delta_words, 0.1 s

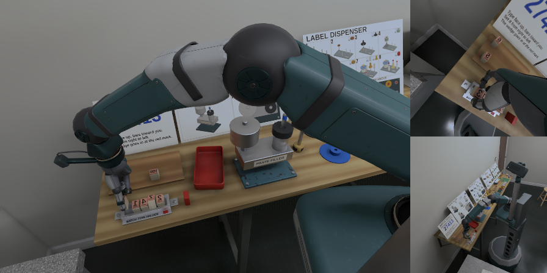R -250 516 338, 11 78 -61, -6 62 78, 0, tips 16 42 123, 23 73 100, 5 40 64. Camera 576, -5 66 75, 100 7 0

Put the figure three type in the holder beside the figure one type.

R right 1 down 5 away 1 tipleft 1t502511496i500496500m500500500
